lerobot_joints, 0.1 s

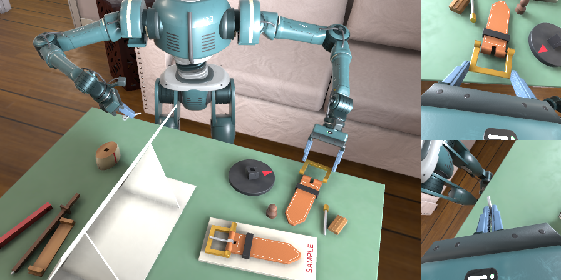R joints 49 75 -55 123 -67 78 -71, 311 -215 91, -23 55 -81, 93 38 -1, 5. L joints 32 83 -49 94 -73 34 -34, 501 439 36, 61 -33 -72, -47 -88 0, 90. Torso joints 431. Base. Camera 1421 81 979, -74 -1 -67, -1 100 0
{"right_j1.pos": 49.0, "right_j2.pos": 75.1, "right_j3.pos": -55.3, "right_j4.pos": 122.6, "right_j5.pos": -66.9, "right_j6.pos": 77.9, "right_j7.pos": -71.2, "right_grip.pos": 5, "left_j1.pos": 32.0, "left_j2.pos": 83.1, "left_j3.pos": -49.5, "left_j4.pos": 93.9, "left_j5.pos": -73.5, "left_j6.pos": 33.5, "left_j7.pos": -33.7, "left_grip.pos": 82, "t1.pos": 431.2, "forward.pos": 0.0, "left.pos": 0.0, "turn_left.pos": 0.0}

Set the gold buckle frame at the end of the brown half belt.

{"right_j1.pos": 48.9, "right_j2.pos": 75.1, "right_j3.pos": -55.3, "right_j4.pos": 122.6, "right_j5.pos": -66.9, "right_j6.pos": 77.9, "right_j7.pos": -71.2, "right_grip.pos": 0, "left_j1.pos": 31.6, "left_j2.pos": 82.9, "left_j3.pos": -49.6, "left_j4.pos": 93.6, "left_j5.pos": -73.3, "left_j6.pos": 33.0, "left_j7.pos": -34.3, "left_grip.pos": 73, "t1.pos": 431.3, "forward.pos": 0.0, "left.pos": 0.1, "turn_left.pos": 0.0}
